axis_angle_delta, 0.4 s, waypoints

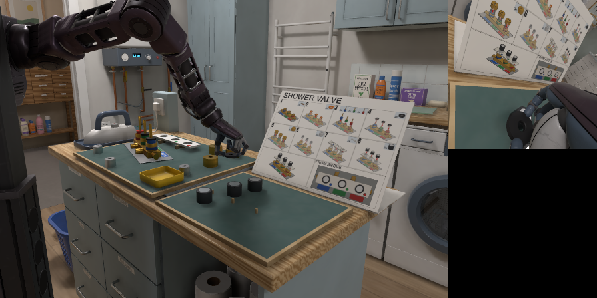R 26 -624 90, 0 0 -100, -22 -97 0, 19, tips 14 18 90, 14 62 91, 6 37 54, -9 35 48, -18 35 44. Base. Camera -881 -433 372, 95 -18 -27, -18 -98 0

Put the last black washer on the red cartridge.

position: 0.1 0.0 0.0; rotation: -0.62 0.16 0.77 0.1; gripper: 0.4; thumb: 0.0 0.3 -0.1; index: 0.1 -0.4 -0.1; middle: 0.0 0.0 0.0; ring: 0.0 0.0 0.0; little: 0.0 0.0 0.0
base: 8.8 5.7 3.5
